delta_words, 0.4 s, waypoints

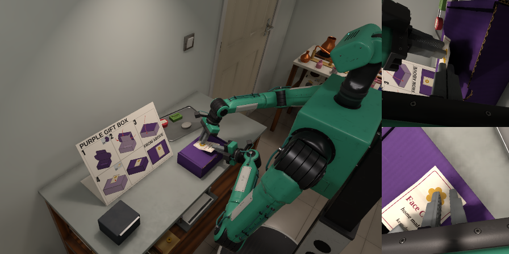R 145 992 1055, -29 95 -11, -35 0 94, 14. L 205 983 997, -73 31 61, 25 95 -18, 0. Base. Camera 1082, 6 65 76, 100 -9 0

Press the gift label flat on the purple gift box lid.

R down 5 ccw 1 L left 2 down 1 near 1 tipaway 0 open 14 B500500500
